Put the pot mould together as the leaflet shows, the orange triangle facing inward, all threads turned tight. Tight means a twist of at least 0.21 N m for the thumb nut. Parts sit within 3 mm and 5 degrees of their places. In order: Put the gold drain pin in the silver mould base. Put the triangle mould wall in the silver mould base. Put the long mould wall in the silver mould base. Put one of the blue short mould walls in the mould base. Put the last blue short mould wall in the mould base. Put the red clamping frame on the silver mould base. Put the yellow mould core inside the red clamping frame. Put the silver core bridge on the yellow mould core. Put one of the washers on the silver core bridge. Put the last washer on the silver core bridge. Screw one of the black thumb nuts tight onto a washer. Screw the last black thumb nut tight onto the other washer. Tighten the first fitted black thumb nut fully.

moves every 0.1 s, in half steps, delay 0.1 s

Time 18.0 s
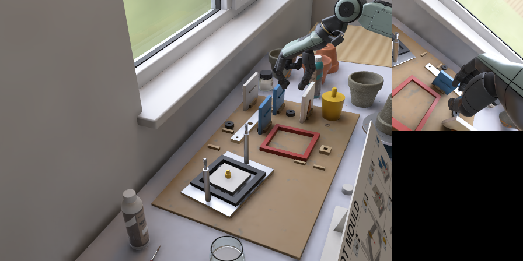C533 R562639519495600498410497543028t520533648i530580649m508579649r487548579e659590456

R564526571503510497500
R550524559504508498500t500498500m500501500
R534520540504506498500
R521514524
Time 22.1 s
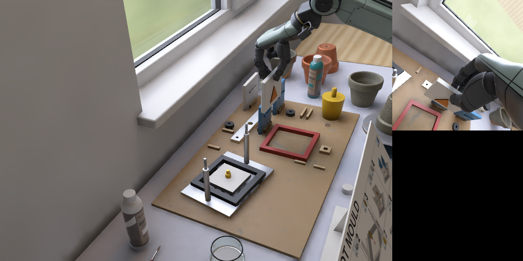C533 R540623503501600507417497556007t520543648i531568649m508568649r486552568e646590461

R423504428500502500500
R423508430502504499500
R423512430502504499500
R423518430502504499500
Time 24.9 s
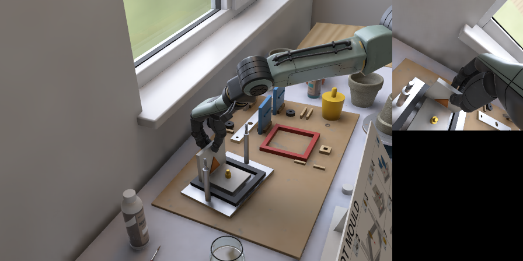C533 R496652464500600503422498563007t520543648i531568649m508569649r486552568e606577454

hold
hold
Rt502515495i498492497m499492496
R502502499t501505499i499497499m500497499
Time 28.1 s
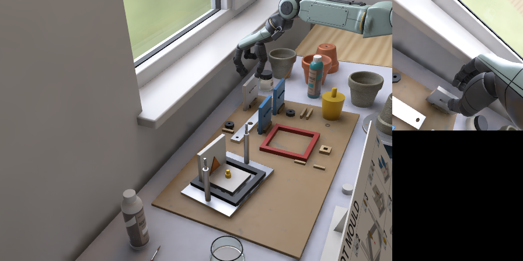C533 R533646560497600502414497551031t520531649i531581650m508581650r487549579e625581488

R504502509
hold
R500500500
hold
R500502500t500502500i500499500m500498500
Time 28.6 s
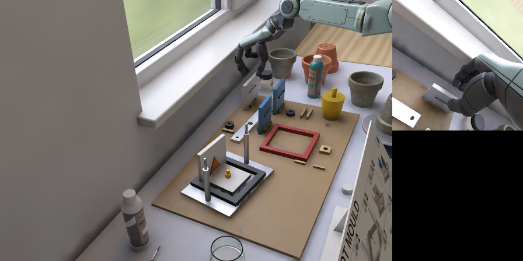C533 R534646563497600502414497551031t520531649i531581650m508581650r487549579e625580490

R500510500500498500500t500505500i500496500m500495500
R498518501t500505500
R499524503t500505500i500496500m500495500
R499524503t500504500i500496500m500495500
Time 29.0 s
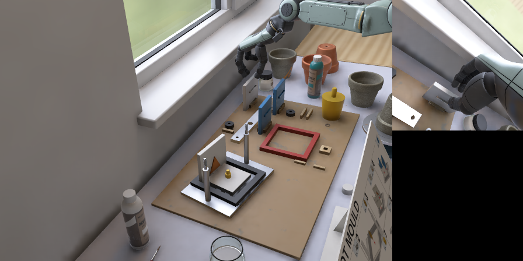C533 R534650563498600502413497550021t520536649i531577650m508576650r487549579e624580491

R501522502t500504500i500496500m500495500
R500520500t500504500i500496500m500495500
R500518500t500504500i500496500m500495500
R500512500t500504500i500496500m500496500
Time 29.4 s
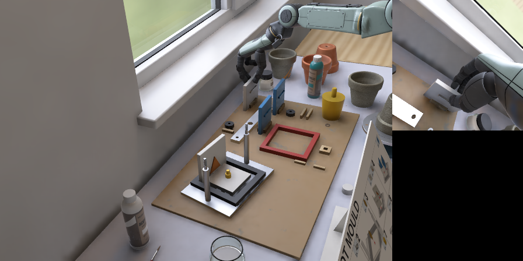C533 R534654563498600502414497550012t520541649i531572650m508571650r487549579e623579491

R500508500t499500500i500495500m500500499
Rt500506498i500498499m500497498
R499504498t501517494i499495497m499492496r500500497
R499504498t503526490i498491496m499488495
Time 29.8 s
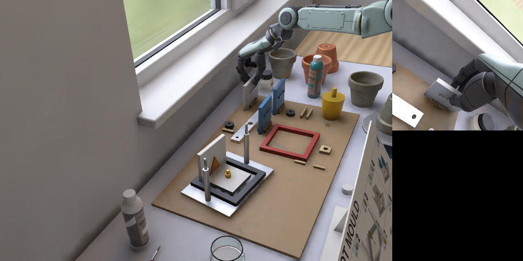C533 R534655563497600502414497550009t520542649i531569650m508569649r487549579e623579492

R500504500t503523491r500500496
R502504499498500501500t503524491i498490497m499487495r500500497
R502506499i498489496r500500497
R500506500500500500500r500500497
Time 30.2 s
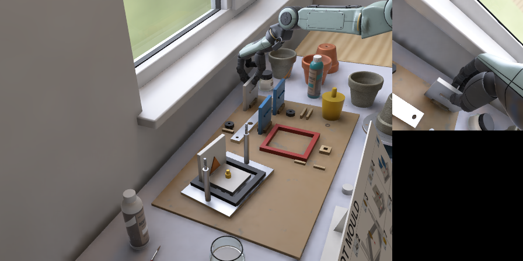C533 R534655563497600502413496550006t519544648i530569649m507569649r487549574e623579492

R502496499
R501480497t503522492i499491497m500489495r500501497
R500450494
R498424484t503521492i499492497r500501497
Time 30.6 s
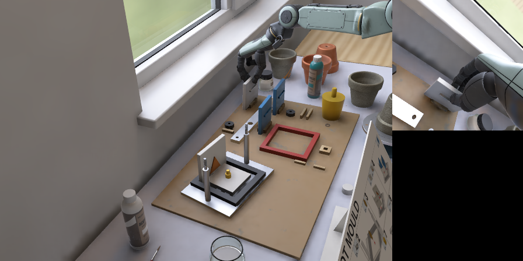C533 R534651563497600502413496550006t520543648i531569649m508569650r487550570e624580490

R494414464t502520493m500490495
R490416444502502499500t502519493r500501498
R487426426501504497500m499491496r500502499
R485438417501504497500t502518494i498492497
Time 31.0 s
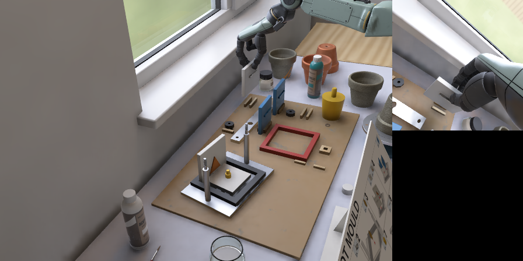C533 R533635553497600503414496551007t520543648i531569649m509568650r487551568e627582485

R485446411501502497500
R484452405501502497500
R483460401501504497500
R483464401501504497500
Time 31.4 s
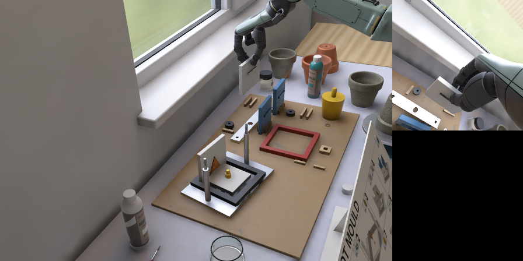C533 R529624534498600505415496553007t520543648i530570649m508568650r487552568e630585476

R482470399501504497500
R481474397
R483478397501502497500
R483482397501504497500
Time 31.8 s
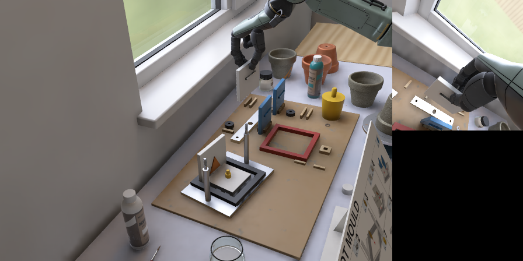C533 R526617512500600507417496555007t520543648i530570649m508568650r487552568e631587468

R482486395501504497500
R482490395501504497500
R481494397502504499500
R481500397502502499500
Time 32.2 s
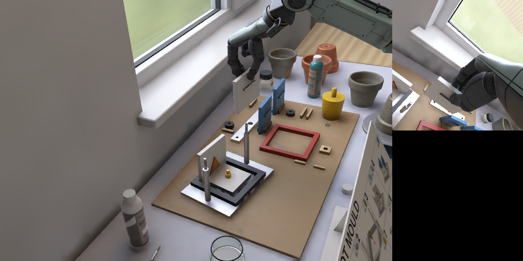C533 R521615486501600509419496559007t520543648i530570649m508568650r487552568e629587460

R483506397501502497500
R483510397501504497500t501518494
R484520398501504497500
R485528402501502497500
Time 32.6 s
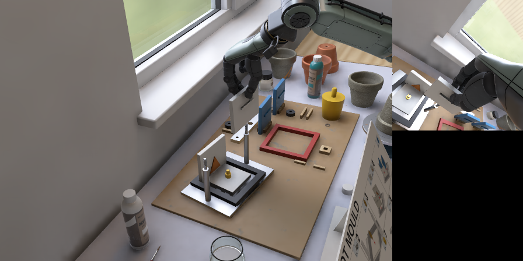C533 R517617464503599511421496561007t520543648i530570649m508568650r487552568e624585454

R487544410501502497500
R486558424
R491574452500502500500
R496582476
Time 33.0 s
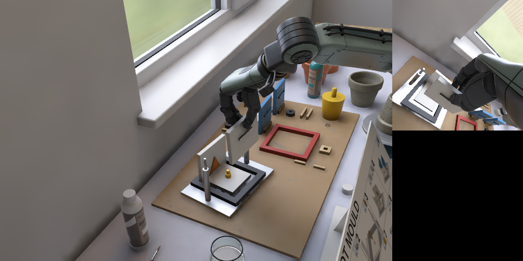C533 R515630447505599512422496562007t520543648i530570649m508568650r487552568e621583448

R499578492
R500568500
R501548502
R503528501
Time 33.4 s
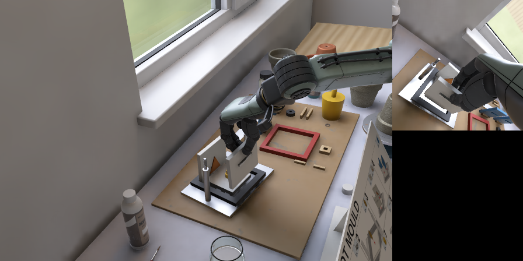C533 R514645446505599512422496562007t520543648i530570649m508568650r487552568e621583448

R501512502
hold
R501498502
hold
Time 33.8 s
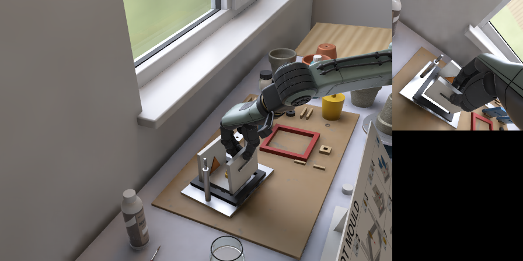C533 R515647446505599512422496562007t520543648i530570649m508568650r487552568e621583448

hold
R500498500501494497500
R499498498503488497500
R500500500t500518494m500491496
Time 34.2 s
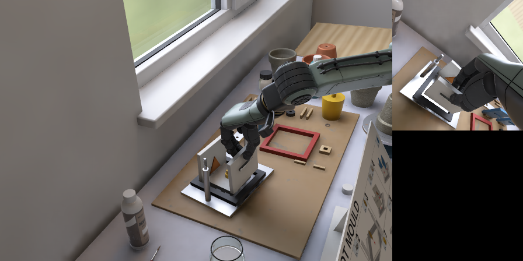C533 R515647446505599513420497560007t520543648i530570649m508568650r487552568e621584448

R500502500
R500506500
R500510500
R499512498496500502500i499492497
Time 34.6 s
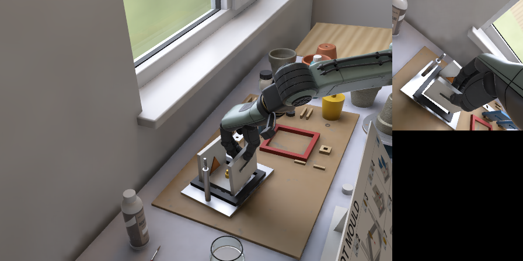C533 R515648446506599513419497558007t520543648i530569649m508569650r487552568e621584448

R499512498493500505500t500517494
R504512505492498508500
R508510510490498508500
R510510509490500508500
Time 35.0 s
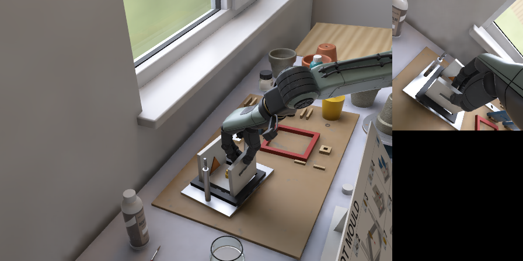C533 R515651447501600508418497558007t520543648i530570649m508568650r487552568e625585450

R508508510492500508500
R505506507495500504500
R501504502
hold
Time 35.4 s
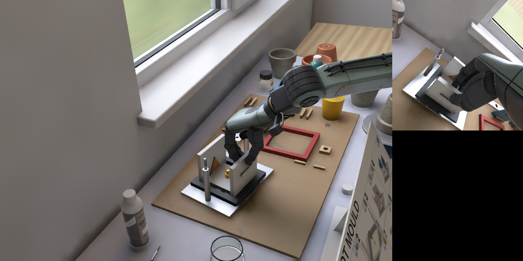C533 R516653448498600504419496558007t520543648i530569649m508568650r487552568e628586452

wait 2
Rt500509497i499496499m500496498
R501498502t499500500i500499500m500499500
Rt500499500i500501500m500501500
R500494500
R502484499t500500499i500501500m500501500
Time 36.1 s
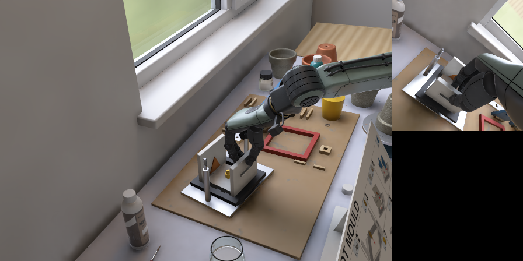C533 R516652448498600504419496558011t520541649i530571650m508570650r487552568e628586452

R502472499i500501500m500501500
R500452500t500495500i500505500m500505500r500500501
R501438502t500491500i500509500m500509499r500498505
R502444506t500491500i500509500m500510499r500497508
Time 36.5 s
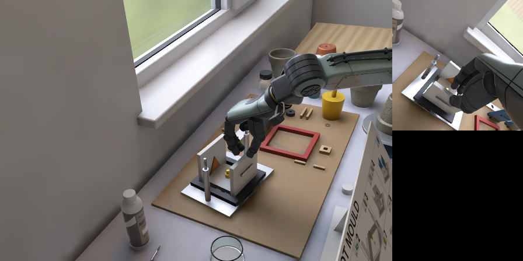C533 R516642448497600504419496558020t520537648i530576650m508575650r487551570e629586452

R506460515i500505500m500506500r500497508
R514474540r500499506
R526484567r500500504
R534492588500498500500r500500502
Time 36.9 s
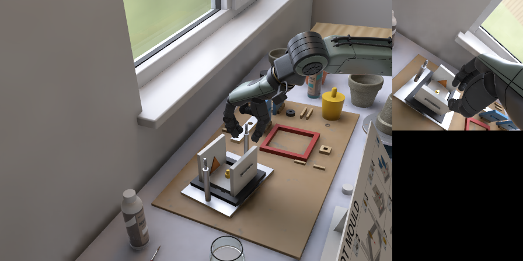C533 R519636454498600504418496558031t520531648i530581650m508581650r487548578e631587453

R538496597
R541502600500498500500
R541504598
R539506599500498500500
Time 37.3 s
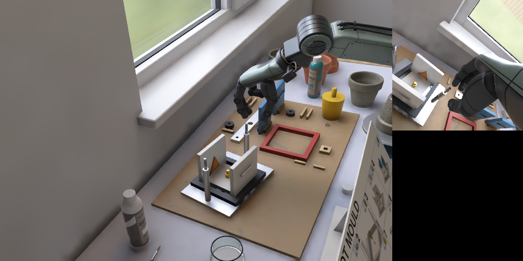C533 R527636475497600503417496556031t520531648i530581650m508581650r487548579e641589458

R539508599
R541510600
R541510600502500499500
R539510599500498500500
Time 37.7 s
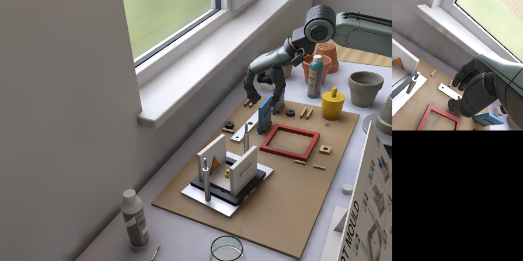C533 R537638500497600502417497555031t520531648i530581650m508581650r487548579e649590461

R539510599
R540512598502498499500
R539514599
R539514599
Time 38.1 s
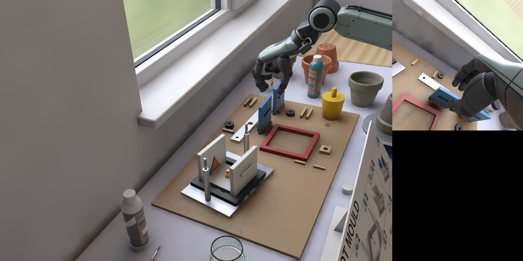C533 R546640522497600502416497554031t520531648i530581650m508581650r487548579e649590463

R539514599500500500500
R540516596500498500500
R539514594
R534514583
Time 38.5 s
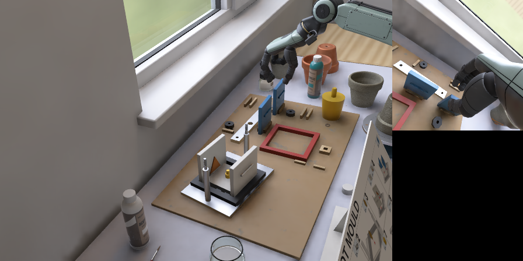C533 R554643540497600501415497553031t520531648i530581650m508581650r487548579e646589467

R526514569502500499500
R518512544
R511508526
R505504511
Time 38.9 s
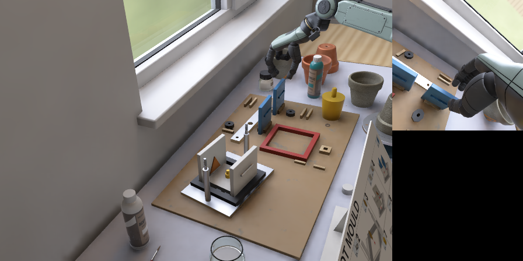C533 R559646554497600501415497552031t520531648i530581650m508581650r487548579e643588474

hold
hold
hold
R499510498500498500500m500499500
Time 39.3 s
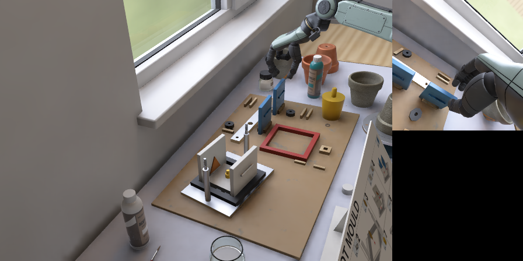C533 R560646554497600502415497552031t520531648i530581650m508581650r487548579e643588474

R499520498t500503500i500496500m500495500
R498522501500498500500
R498522501500496500500i500496500m500495500
R498522501t500503500i500496500m500495500
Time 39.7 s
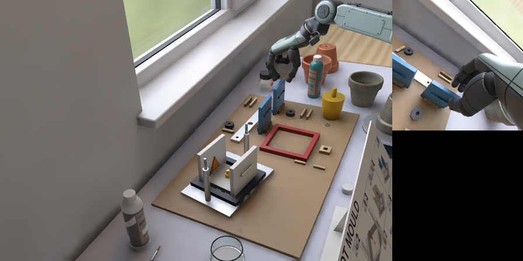C533 R559651554497600501414497550024t520534648i530577650m508576650r487548579e643588475

R500522500i500496500m500495500
R500516500t500503500i500496500m500495500
R501510497t500503500i500496500m500495500
R500506500i500496500m500496500
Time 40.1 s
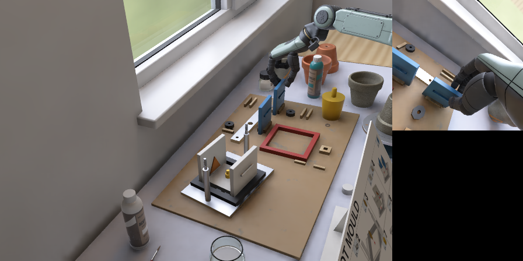C533 R559655554497600501414497550015t520537648i530572650m508570650r487548579e642588476

Rt499503500i500496500
R500504500t499503500i500496500
Rt500503500i500499500m500497499
Rt502514495i499494497m499492496r500500498
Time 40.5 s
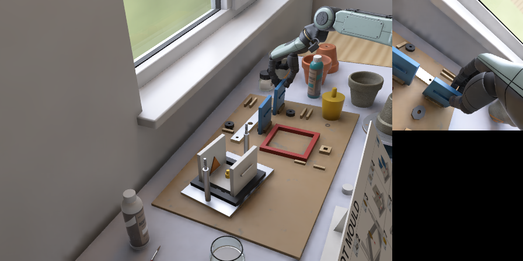C533 R559655554497600502414497550010t519539648i530568650m508568650r487548579e642588476

R500504500t503525490i498489495m499487493r500500496
R500504500t503525490m499487493
R500504500t503525491i498489496m499486494r500500497
Rt503526490i498488495m498486493r500500497
Rt503525490r500500497
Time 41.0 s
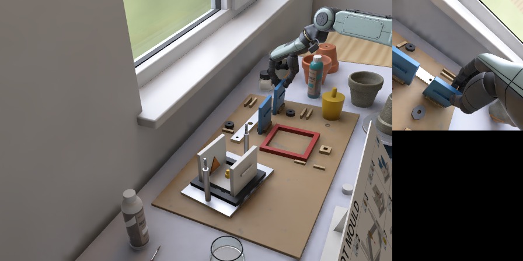C533 R559656554497600502414497550006t520541647i530567649m509567649r487549575e642588476

R501494497t503524491i498489496m498486494r500501497
R501476497t503523492i498490496m499487494r500501497
R500442500t503522492r500501497
R497416497500498500500t503521492i498491496m499488494r500501497
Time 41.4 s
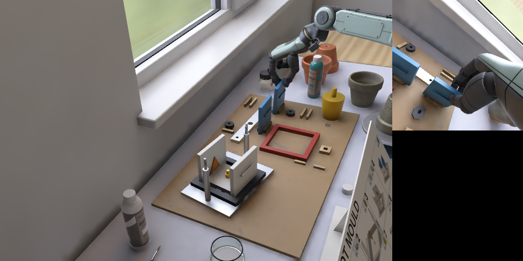C533 R559652554497600502414497550006t520541648i531567649m509566650r487550571e643588475

R489402483500492500500t502520493i498491497m498489495
R480402467500484500500t502519494i498492497r500501498
R470410449500474500500r500502499
R462420435497468499500m500490495
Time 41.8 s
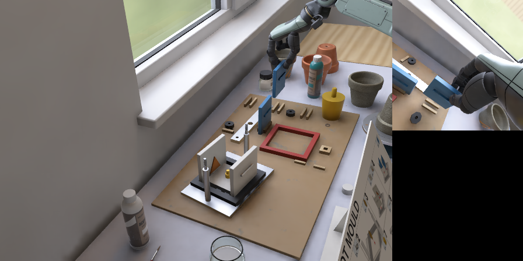C533 R556632549497600502410496542007t520541648i530568649m507566649r487551568e642588474

R457432427497464499500
R455442423498462501500t501518494
R454452420498462501500m499491496
R452458420497462499500t501517494
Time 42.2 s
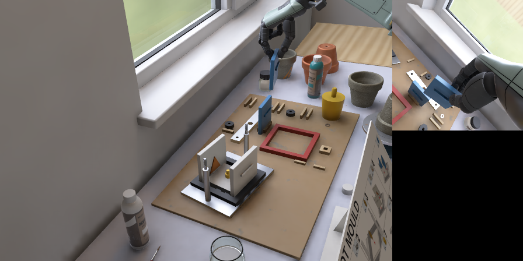C533 R548619535497600501402496520007t521541648i530568649m508566649r487552567e639588475

R452466420497460499500
R454470420498460501500m500491495
R454474420498462501500
R454480420498462501500
